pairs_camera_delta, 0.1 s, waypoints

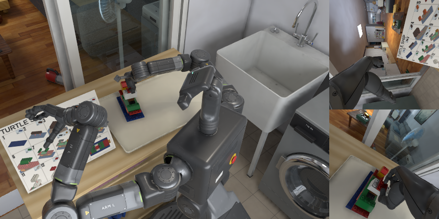R -172 -100 1563, -4 69 72, -42 -67 62, 8, tips 18 31 107, 18 62 108, 7 45 63, -10 43 56, -22 42 51. L -404 70 1012, -73 65 20, 51 72 -46, 96, tips 15 12 123, 21 -106 124, 4 -106 125, -13 -107 122, -28 -104 102. Base. Camera 1201, 4 -70 -72

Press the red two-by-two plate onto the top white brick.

R: position x=+2 y=+7 z=+7 rotation rx=+0.0 ry=+0.1 rz=-0.1 grip=-8 thumb thumb_x=-1 thumb_y=+8 thumb_z=-4 index index_x=+1 index_y=-10 index_z=-5 middle middle_x=+0 middle_y=+0 middle_z=+0 ring ring_x=+0 ring_y=+0 ring_z=+1 little little_x=+0 little_y=+0 little_z=+0 | L: position x=+0 y=-1 z=+0 rotation rx=+0.1 ry=+0.0 rz=+0.1 | base forward=+0 left=+0 turn_left=+0.0
